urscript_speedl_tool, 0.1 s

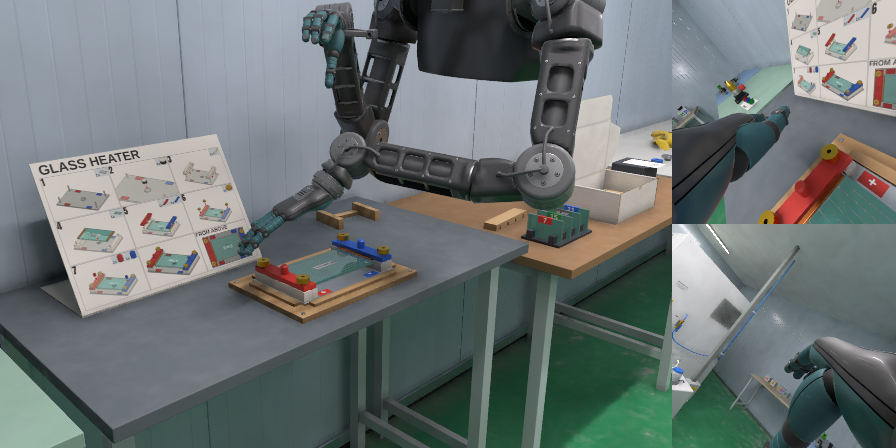R -19 97 1233, -11 70 -70, -9 -71 -70, 96, tips 15 -12 123, 21 106 124, 4 106 125, -13 107 122. L -95 452 1199, -13 99 -6, 89 14 43, 23, tips 58 -101 76, 25 -135 105, 4 -142 112, -17 -138 105. Base. Camera 546, 0 31 95, 100 0 0

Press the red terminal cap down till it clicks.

speedl(in_tool([0.000, 0.000, 0.000, 0.00, 0.00, 0.00]), a=5) # right
rq_move(0) # right
set_thumb([0.000, 0.000, 0.000]) # right
set_index([0.000, 0.000, 0.000]) # right
set_middle([0.000, 0.000, 0.000]) # right
set_ring([0.000, 0.000, 0.000]) # right
speedl(in_tool([0.000, 0.000, 0.000, 0.00, 0.00, 0.00]), a=5) # left
rq_move(255) # left
set_thumb([-0.107, 0.151, 0.018]) # left
set_index([0.000, 0.254, 0.001]) # left
set_middle([0.011, 0.300, -0.223]) # left
set_ring([0.026, 0.372, -0.154]) # left
set_base([0.000, 0.000, 0.00])
